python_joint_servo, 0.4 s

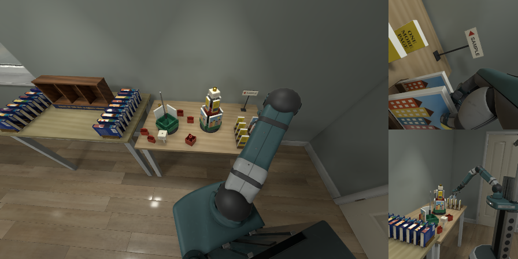R joints 52 48 93 -9 -38, 475 -539 173, -12 -44 -89, 92 -38 7, 7, tips 16 35 124, 22 56 125, 4 58 125. Torso joints 646. Base. Head -19 50. Camera 13 148 873, 60 -20 -77, -32 -95 0
arm.servo_j([0.902, 0.836, 1.621, -0.155, -0.655])
arm.gripper.move(0.007)
arm.move_thumb(0.016, 0.035, 0.124)
arm.move_index(0.022, 0.056, 0.125)
arm.move_middle(0.004, 0.058, 0.125)
torso.move(0.646)
base.move(0.000, 0.000, 0.000)
head.move(-0.327, 0.878)

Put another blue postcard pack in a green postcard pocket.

arm.servo_j([0.858, 0.649, 1.569, 0.082, -0.651])
arm.gripper.move(0.000)
arm.move_thumb(0.017, 0.050, 0.119)
arm.move_index(0.020, 0.047, 0.121)
arm.move_middle(0.004, 0.053, 0.123)
head.move(-0.328, 0.878)
